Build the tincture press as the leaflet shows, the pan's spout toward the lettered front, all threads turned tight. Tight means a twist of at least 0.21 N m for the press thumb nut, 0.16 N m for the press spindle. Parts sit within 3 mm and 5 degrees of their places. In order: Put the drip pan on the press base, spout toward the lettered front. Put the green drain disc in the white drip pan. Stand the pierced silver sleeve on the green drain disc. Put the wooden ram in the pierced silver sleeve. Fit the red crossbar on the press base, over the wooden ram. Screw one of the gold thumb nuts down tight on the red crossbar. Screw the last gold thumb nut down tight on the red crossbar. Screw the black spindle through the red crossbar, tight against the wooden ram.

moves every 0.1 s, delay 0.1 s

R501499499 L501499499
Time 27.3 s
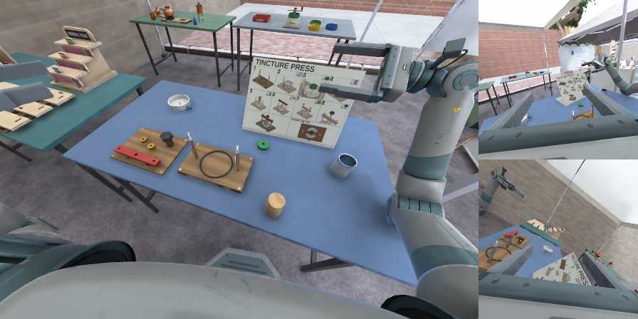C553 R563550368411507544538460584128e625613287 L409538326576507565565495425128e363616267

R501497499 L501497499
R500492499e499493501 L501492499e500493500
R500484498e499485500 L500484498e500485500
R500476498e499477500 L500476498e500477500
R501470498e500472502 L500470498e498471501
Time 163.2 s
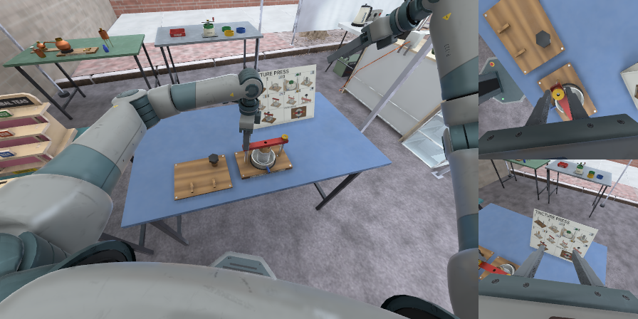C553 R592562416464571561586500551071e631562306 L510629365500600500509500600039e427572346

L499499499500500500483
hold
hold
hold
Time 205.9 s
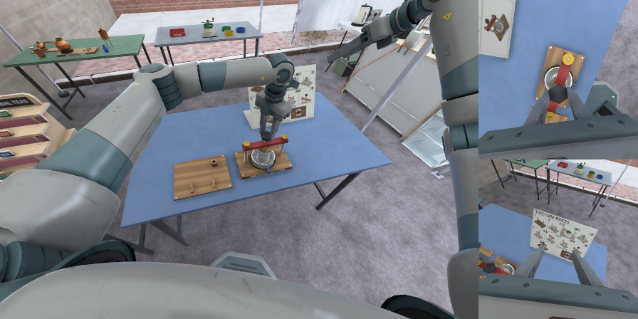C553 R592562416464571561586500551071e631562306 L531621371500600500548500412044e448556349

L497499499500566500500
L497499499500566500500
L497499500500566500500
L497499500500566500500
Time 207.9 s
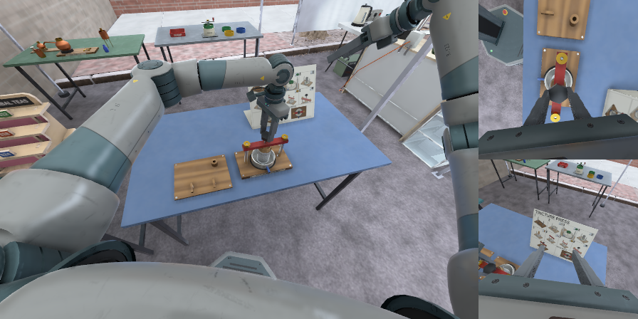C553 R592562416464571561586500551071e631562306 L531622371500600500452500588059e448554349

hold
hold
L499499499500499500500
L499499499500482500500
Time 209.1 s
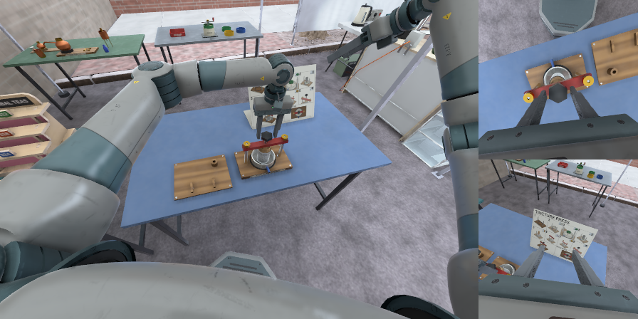C553 R592562416464571561586500551071e631562306 L531622371500600500405500469060e448555349

L499499499500434499500
L498499499500434499500
L498499499500434500500
L499499499500434500500
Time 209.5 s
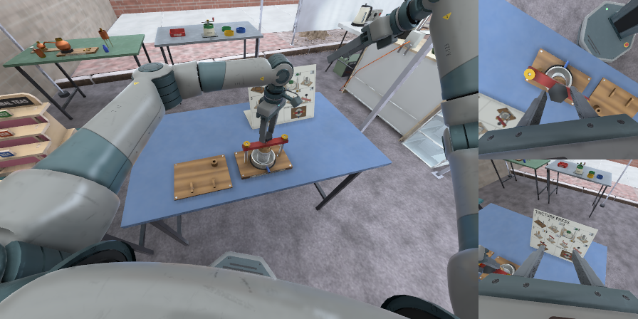C553 R592562416464571561586500551071e631562306 L530622371500600500456500410060e448556349

L499499499500434500500
L499499499500434500500
L498499499500433500500
L499499499500433500500
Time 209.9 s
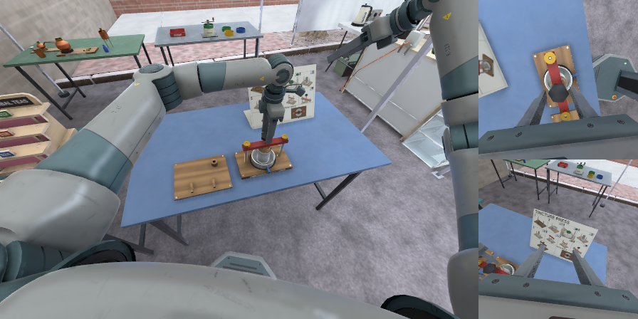C553 R592562416464571561586500551071e631562306 L531622371500600500535500406060e448556349

L499499499500434500500
L499499498500434500500
L499499498500434500500
L499499499500434500500e502500500
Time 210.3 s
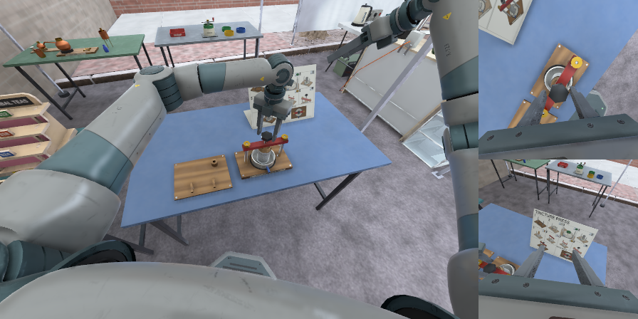C553 R592562416464571561586500551071e631562306 L531622371500600499592500460060e448557349

L499499499501434500500
L499498499501434500500
L499499499500434500500
L498499499500434500500
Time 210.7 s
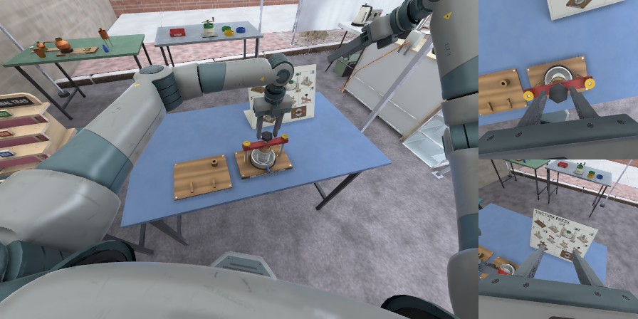C553 R592562416464571561586500551071e631562306 L531622371500600500592500538060e448557349

L498499499500435500500
L499499499500452500500
L499499499500474500500
hold
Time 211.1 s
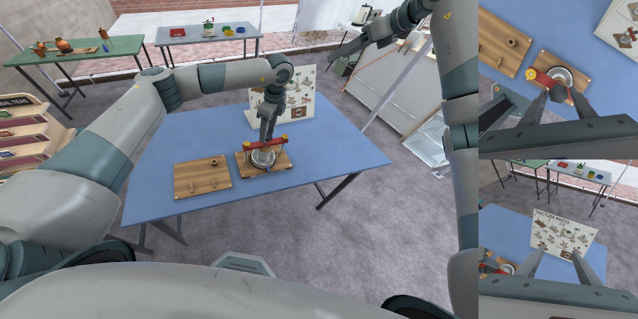C553 R592562416464571561586500551071e631562306 L531622371500600500553500585060e448558349

L499499499500498500480
hold
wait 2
L499499499500502500500
L499499499500518500495
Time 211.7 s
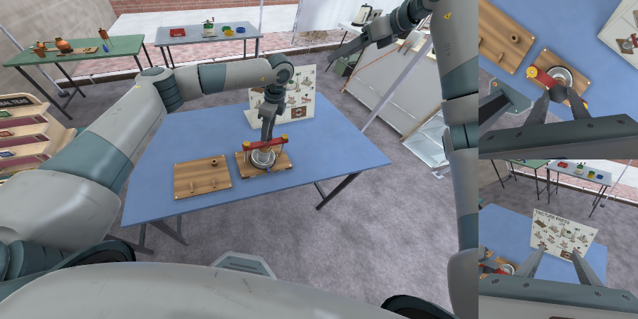C553 R592562416464571561586500551071e631562306 L531622371500600500552500586044e448558349

L499499499500540500500
L499499499500558500500
L498499499500565500500
L498499499500566500500
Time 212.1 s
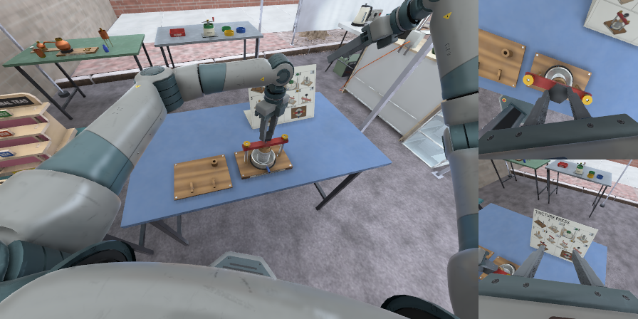C553 R592562416464571561586500551071e631562306 L531622371500600500586500552044e448557348

L498499499500566500500
L498499498500566500500
L498499498500566500500
L498499498500566500500
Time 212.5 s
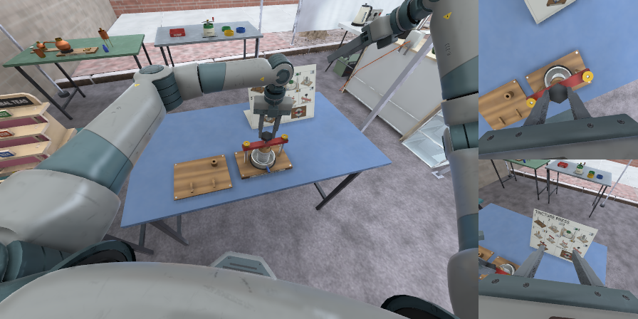C553 R592562416464571561586500551071e631562306 L531622371500600500597500474044e448556349

L498499499500566500500
L498499499500566500500
L498499499500566500500
L497499499500567500500
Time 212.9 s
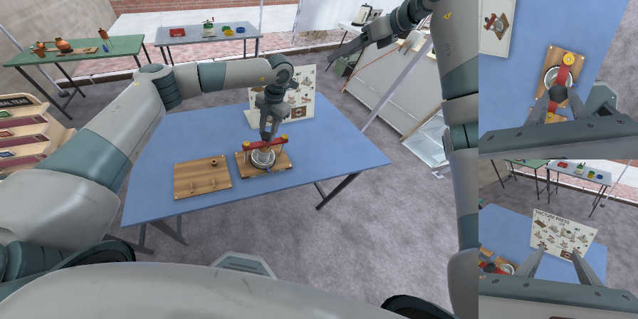C553 R592562416464571561586500551071e631562306 L531622371500600500549500413044e448556349

L497499499500567500500
L497499499500566500500
L497499499500566500500
L497499499500566500500
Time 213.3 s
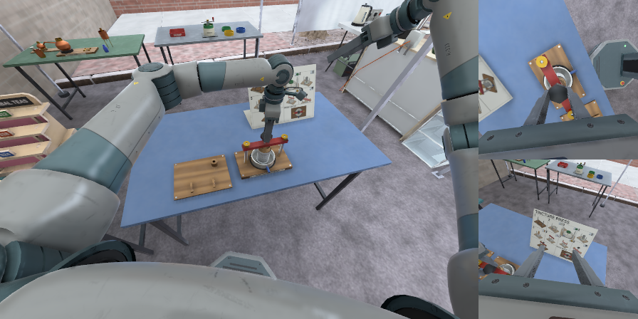C553 R592562416464571561586500551071e630562306 L531622371500600500470500404044e448555349

L497499500500566500500
L497499500500566500500
L498499500500566500500
L498499500501566500500
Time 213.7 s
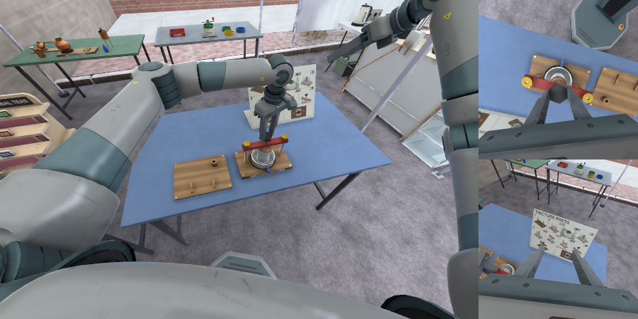C553 R592562416464571561586500551071e630562306 L531622371500600500411500455044e448555349

L498499500501566500500
L498499500501567500500
L498499500501567500500
L498499500500566500500
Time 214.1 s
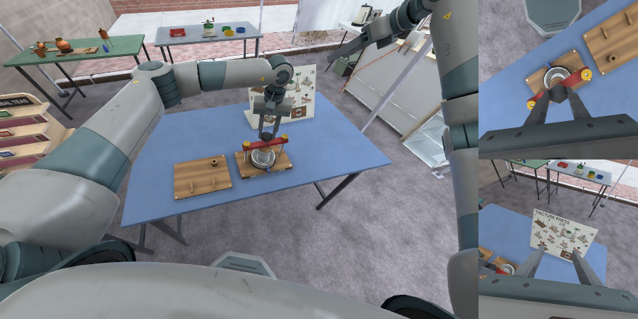C553 R592562416464571561586500551071e631562306 L531623371500600500406500534044e448554349

L498499500500565500500
L498499500501548500500
L498499500500526500500
L498499500500509500500
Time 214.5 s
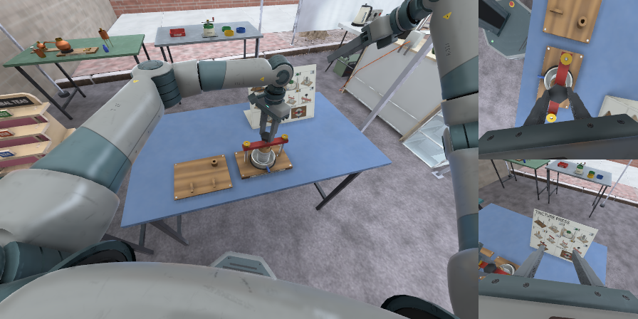C553 R592562416464571561586500551071e631562306 L531623371500600500449500586044e448554349

hold
hold
L499499500500499500516
hold
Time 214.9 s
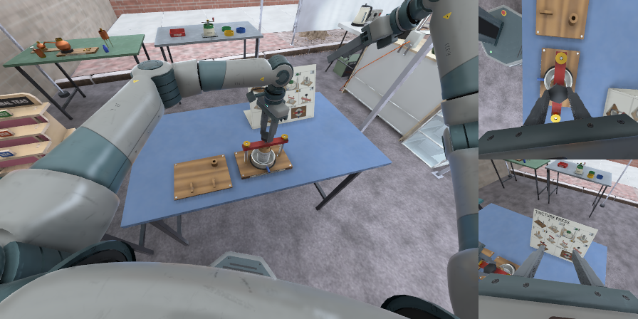C553 R592562416464571561586500551071e631562306 L531623371500600500453500588044e448554349

L499499499
hold
L499499498501499500500
L499499499501482500500
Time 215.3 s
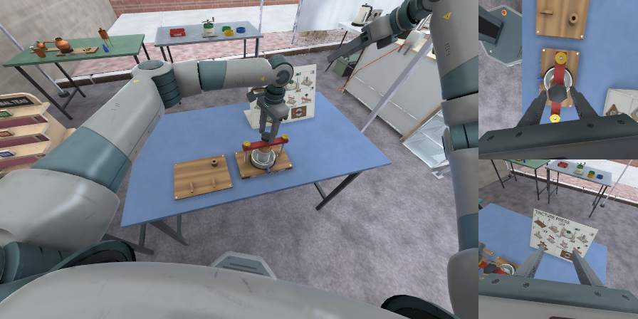C553 R592562416464571561586500551071e631562306 L531623371500600500452500588060e448554349

L499499499500460500500
L499499499500443499500
L499499499500436499500
L498499499500434500500
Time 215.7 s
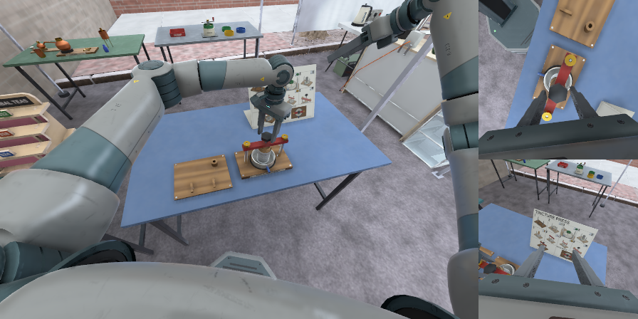C553 R592562416464571561586500551071e631562306 L531623371500600500417500556060e448554349

L498499499500434500500
L499499499500434500500
L499499499500434499500
L499499499500434499500
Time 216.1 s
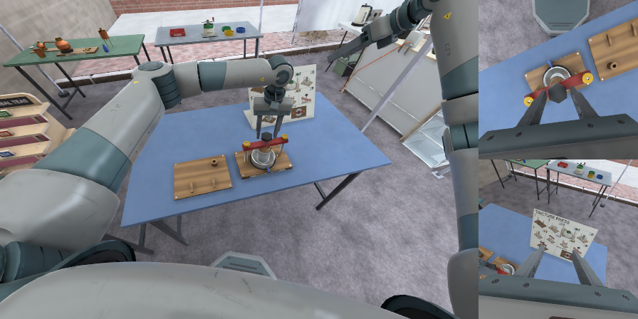C553 R592562416464571561586500551071e631562306 L531623371500600500402500480060e448555349

L499499499500434500500
L499499499500434500500
L499499499500434500500
L499499499500434500500
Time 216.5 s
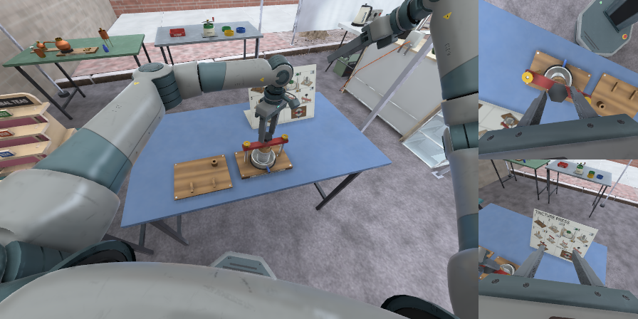C553 R592562416464571561586500551071e631562306 L531623371500600500447500415060e448556349

L499499499500434500500
L499499499500433500500
L499499499500433500500
L499499498500434500500
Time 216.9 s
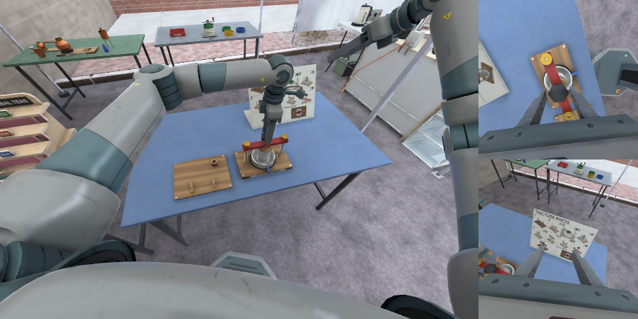C553 R592562416464571561586500551071e631562306 L531623371500600500525500403060e448557349

L499499498500434500500
L498499499501434500500
L498499499501434500500
L498499499500434500500
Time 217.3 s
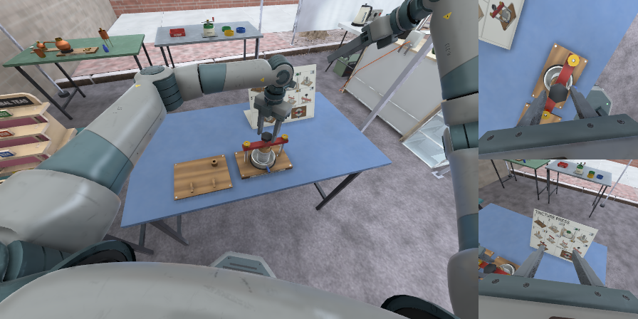C553 R592562416464571561586500551071e631562306 L531623371500600500587500451060e448557349

L499499499500434500500
L499499499500434500500e503500500
L499499499500434500500
L499498499500434500500
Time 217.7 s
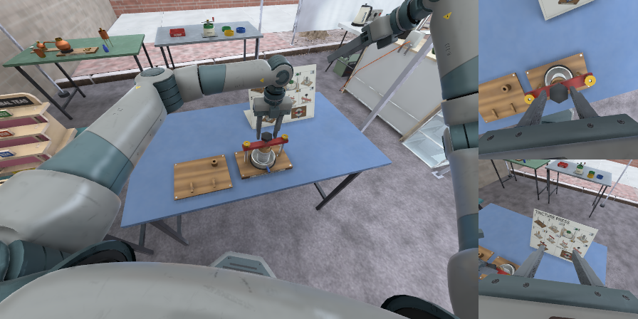C553 R592562416464571561586500551071e631562306 L531623371500600500596500528060e448558349

L499499499500435500500
L499499499501452500500
L499499499501474500500
hold
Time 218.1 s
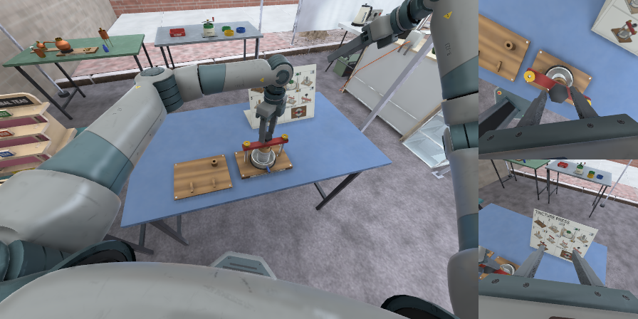C553 R592562416464571561586500551071e631562306 L531623371500600500556500583060e448558348

L499499499500498500480
hold
hold
hold
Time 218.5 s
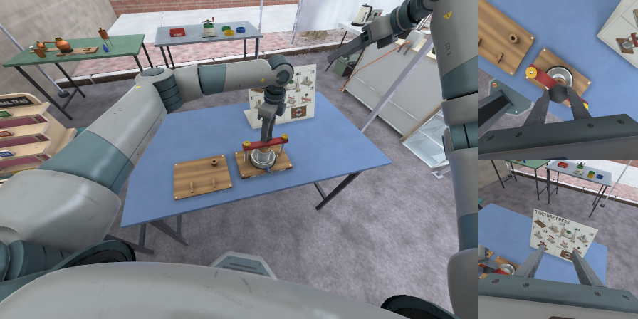C553 R592562416464571561586500551071e631562306 L531622371500600500552500585044e448558348

L499499499500502500495
L499499499500518500500
L499499499500539500500
L499499499500555500500
L498499498500562500500
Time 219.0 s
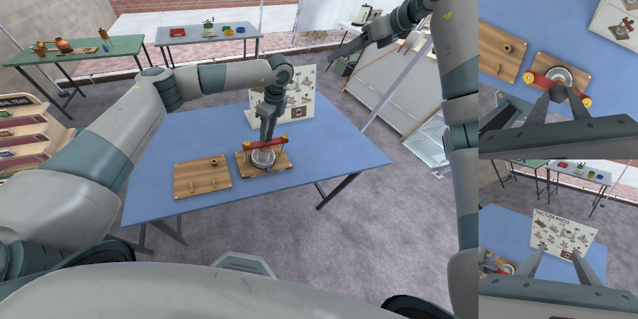C553 R592562416464571561586500551071e631562306 L531622371500600500580500561044e448558348

L498499498500563500500
L498499498500564500500
L498499498500564500500
L498499498500564500500
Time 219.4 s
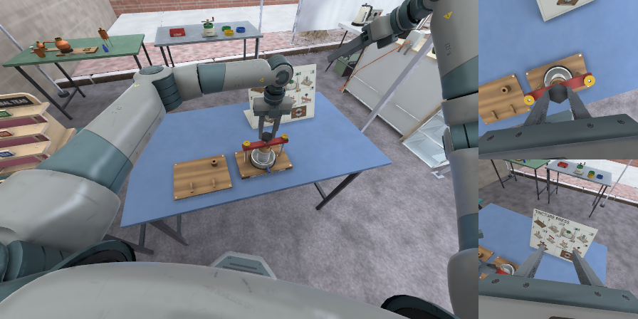C553 R592562416464571561586500551071e631562305 L531623371500600500599500488044e448557348

L498499498500564500500
L498499498500564501500
L498499498500564501500
L497499498500564500500
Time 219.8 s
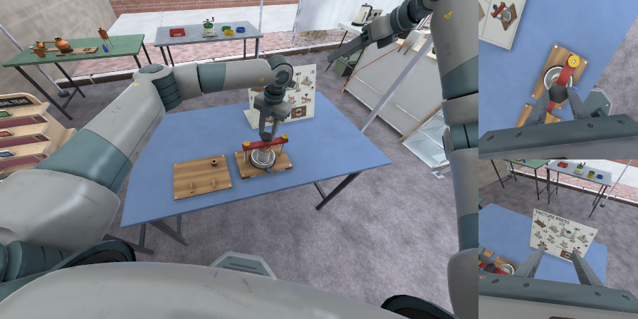C553 R592562416464571561586500551071e631562306 L531623371500600500562500422044e448556348

L497499499500564500500
L497499499500564500500
L497499499501564500500
L497499499501564500500
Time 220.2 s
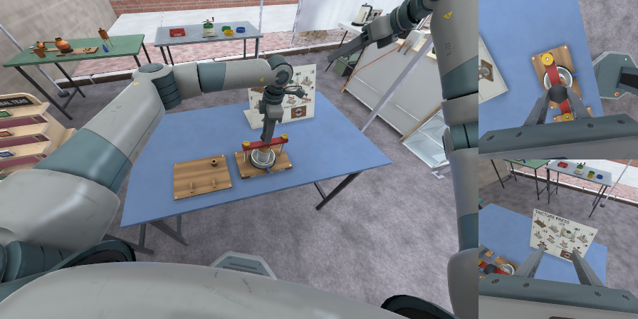C553 R592562416464571561586500551071e630562306 L531623371500600500489500401044e448556349

L497499499501564500500
L497499499501564501500
L497499500501564501500
L497499500501564500500
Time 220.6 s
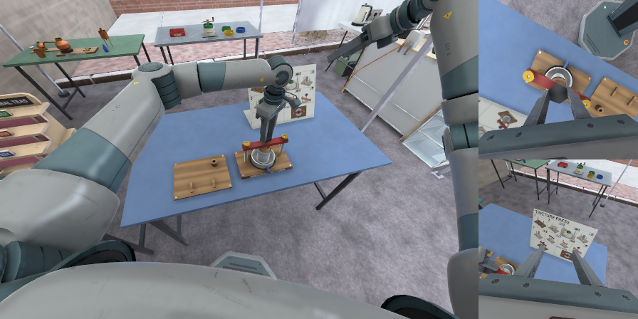C553 R592562416464571561586500551071e630562306 L531623371500600499422500437044e448555349

L497499500501564500500
L497499500501563500500
L498499500501563500500
L498499500501564500500
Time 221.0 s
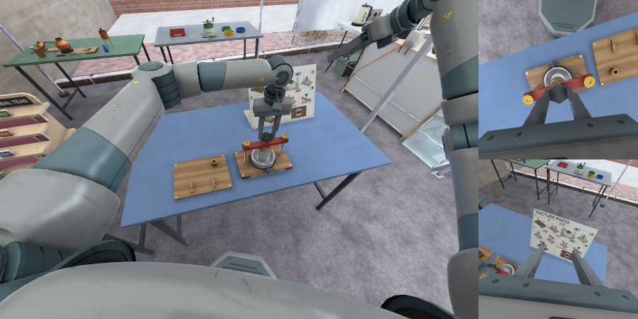C553 R592562416464571561586500551071e630562306 L531623371500600499400500509044e448555349

L498499500501564500500
L498499500501563500500
L498499500501546499500
L498499500501526499500
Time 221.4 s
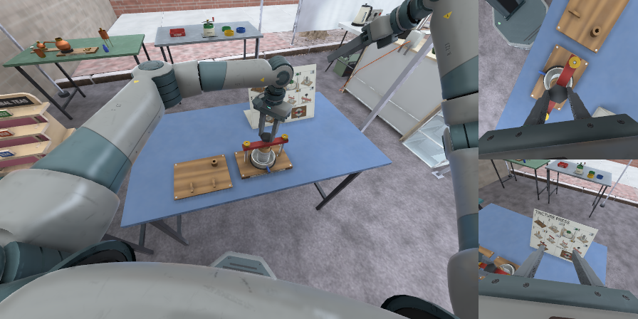C553 R592562416464571561586500551071e631562306 L531623371500600500432500573044e448554349

hold
hold
hold
L499499500500500500516
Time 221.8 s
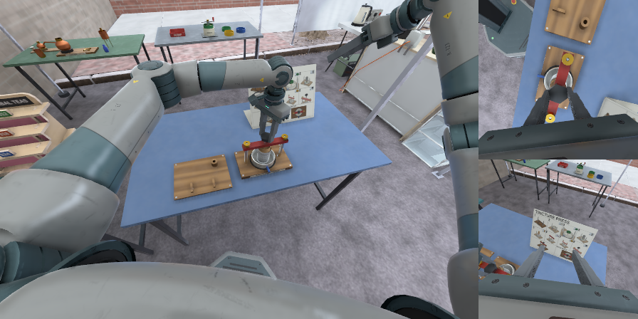C553 R592562416464571561586500551071e631562306 L530623371500600500438500578044e448554349

hold
L499499499
hold
hold
hold
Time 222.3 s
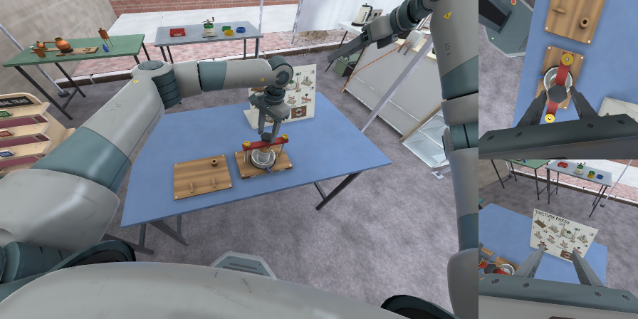C553 R592562416464571561586500551071e631562306 L531623371500600500438500578060e448554349

L499493499
L499485499
L499470499
L499458498
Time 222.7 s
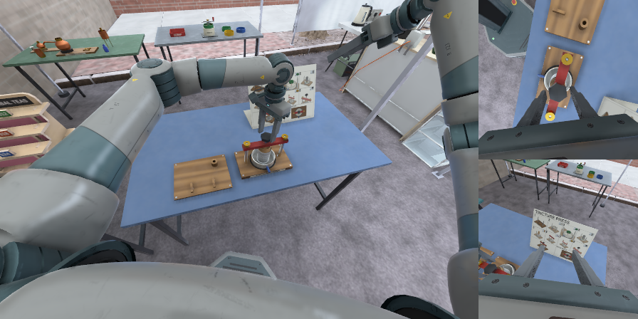C553 R592562416464571561586500551071e631562306 L531619371500600500438500578060e448552349

L499447499
L499444499
L499446499
L499453499
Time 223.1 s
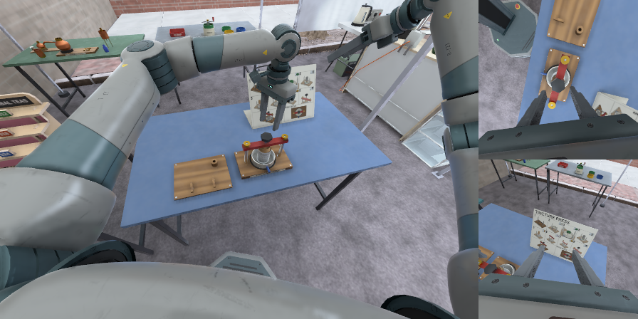C553 R592562416464571561586500551071e631562306 L531601371500600500438500578060e449541348

L498465499
L498477499
L498488499
hold
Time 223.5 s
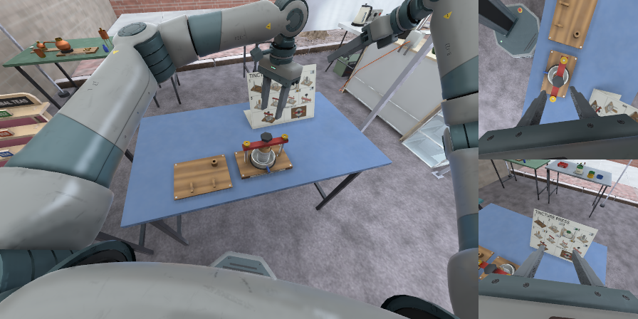C553 R592562416464571561586500551071e631562306 L530591371500600500438500578060e449536348

hold
hold
L499499499
hold
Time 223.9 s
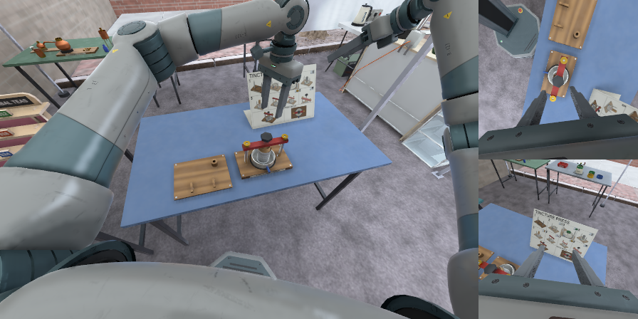C553 R592562416464571561586500551071e631562306 L531591371500600500438500578060e449536347

hold
hold
hold
hold
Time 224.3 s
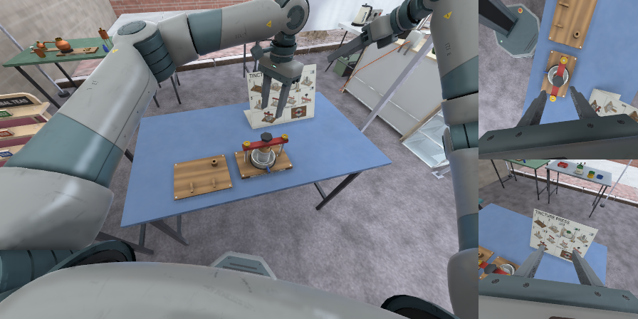C553 R592562416464571561586500551071e631562306 L531591371500600500438500578060e449536347

done
